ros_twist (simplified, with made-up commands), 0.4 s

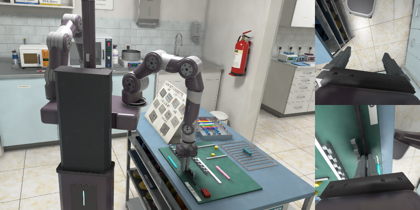R -66 -460 31, 0 0 -100, -40 92 0, 8. L 385 147 200, 0 0 -100, 0 100 0, 94. Base. Camera -1173 -322 776, 93 1 -36, 4 -100 7

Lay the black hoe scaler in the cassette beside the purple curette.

right_twist: {linear: {x: -0.043, y: -0.031, z: 0.148}, angular: {x: 0.16, y: -0.06, z: 0.00}}
right_gripper: {position: 0.009}
left_twist: {linear: {x: 0.000, y: 0.000, z: 0.000}, angular: {x: 0.00, y: 0.00, z: 0.00}}
left_gripper: {position: 0.094}
cmd_vel: {linear: {x: 0.000, y: 0.000}, angular: {z: 0.000}}
